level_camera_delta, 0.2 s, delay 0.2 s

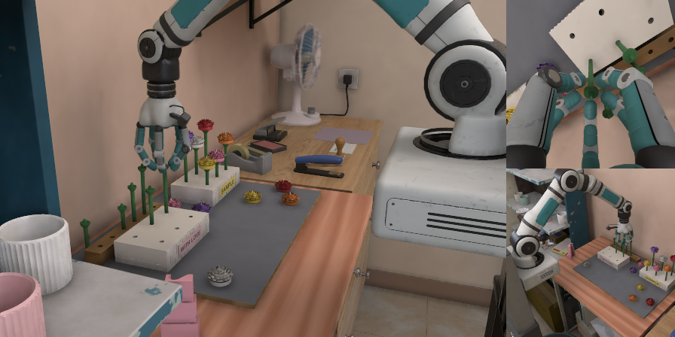R -191 346 1056, -1 100 0, -95 -1 32, 29, tips 0 -23 146, 21 -7 146, 13 18 146, -13 18 146, -21 -7 146. Base. Camera 521, 0 32 95, 100 -1 0

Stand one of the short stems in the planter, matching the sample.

R482471490500510500502t500499500i501500500m501501500r499501500l499499500
